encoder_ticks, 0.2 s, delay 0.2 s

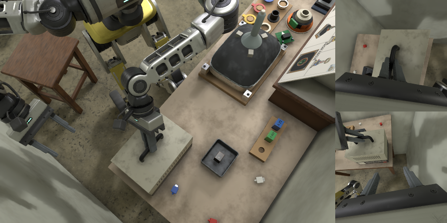R joints 64 118 -59 128 -64 50 -18, 347 -390 942, 58 28 -77, 44 -90 0, 66. L joints 98 -12 -95 76 -115 71 16, 481 -194 888, 54 -23 -81, -84 -26 -48, 12. Torso joints 286. Base. Camera 681 -221 1620, -33 16 -93, 55 83 -5
2776,3396,1376,3502,1315,2616,1840,66,3158,1911,972,2908,740,2861,2225,12,286,0,0,2048

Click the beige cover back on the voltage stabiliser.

2776,3396,1374,3503,1314,2614,1840,66,3161,1908,976,2903,744,2864,2221,33,286,0,0,2048
